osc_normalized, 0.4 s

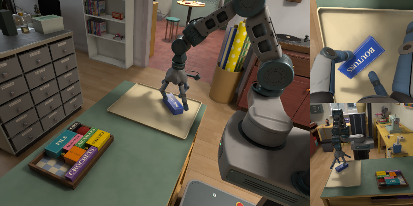R 440 -182 70, -1 0 -100, 68 73 0, 59, tips 0 -39 157, 124 0 138, 0 39 157, -124 0 138. Base. Camera 229 616 605, 29 -76 -58, -91 -41 8

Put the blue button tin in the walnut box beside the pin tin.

[-0.009, -0.019, -0.023, 0.009, -0.004, 0.011, 0.27, 0.000, 0.012, 0.001, 0.000, 0.000, 0.000, 0.000, -0.013, 0.001, 0.000, 0.000, 0.000, 0.000, 0.000, 0.000]
